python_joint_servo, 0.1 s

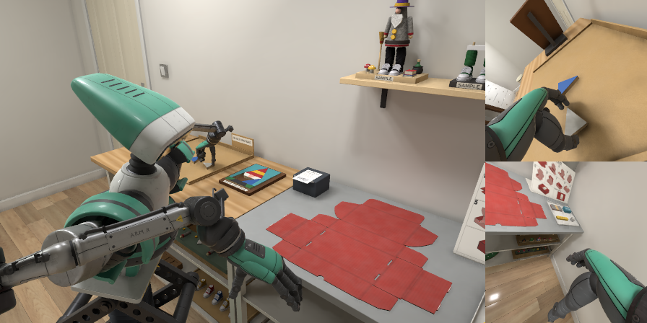R joints 47 117 -11 138 99 -61 44, 404 -290 226, 0 0 -100, 100 0 0, 96, tips 15 -12 123, 21 106 124, 4 106 125, -13 107 122, -28 104 102. L joints 83 120 -93 78 66 -84 109, 84 801 40, -2 0 -100, 82 -57 -2, 61, tips 15 -9 124, 24 -85 125, 6 -85 125, -10 -40 66, -21 -39 59. Torso joints 175. Base. Camera 424 -804 725, -9 92 -39, 100 8 -3
right.servo_j([0.816, 2.036, -0.199, 2.413, 1.725, -1.069, 0.766])
right.gripper.move(0.096)
right.move_thumb(0.015, -0.012, 0.123)
right.move_index(0.021, 0.106, 0.124)
right.move_middle(0.004, 0.106, 0.125)
right.move_ring(-0.013, 0.107, 0.122)
right.move_little(-0.028, 0.104, 0.102)
left.servo_j([1.454, 2.091, -1.625, 1.365, 1.157, -1.462, 1.897])
left.gripper.move(0.061)
left.move_thumb(0.015, -0.009, 0.124)
left.move_index(0.024, -0.085, 0.125)
left.move_middle(0.006, -0.085, 0.125)
left.move_ring(-0.010, -0.040, 0.066)
left.move_little(-0.021, -0.039, 0.059)
torso.move(0.175)
base.move(0.000, 0.000, 0.000)

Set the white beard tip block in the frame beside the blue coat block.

right.servo_j([0.821, 2.037, -0.199, 2.412, 1.729, -1.071, 0.763])
left.servo_j([1.485, 2.084, -1.659, 1.361, 1.145, -1.453, 1.905])
left.move_ring(-0.010, -0.040, 0.065)
torso.move(0.174)
